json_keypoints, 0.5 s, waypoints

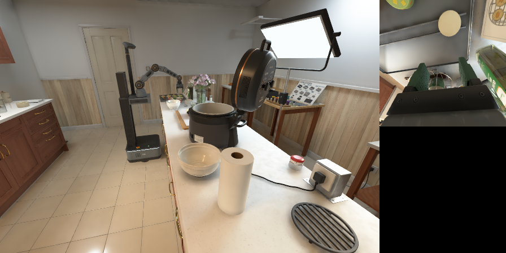R 594 -104 113, -1 -6 -100, 100 -4 0, 65. Base. Camera 204 -2320 545, 21 89 -40, 97 -24 -1
{"arm": {"points": [594.8, -96.3, 232.7, 551.8, -101.9, 113.1, 636.5, -105.4, 112.8]}, "base": [0.0, 0.0, 0.000]}

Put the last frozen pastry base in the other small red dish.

{"arm": {"points": [626.7, -53.1, 179.2, 584.6, -51.9, 59.2, 669.3, -54.6, 59.3]}, "base": [0.1, 0.0, 0.000]}
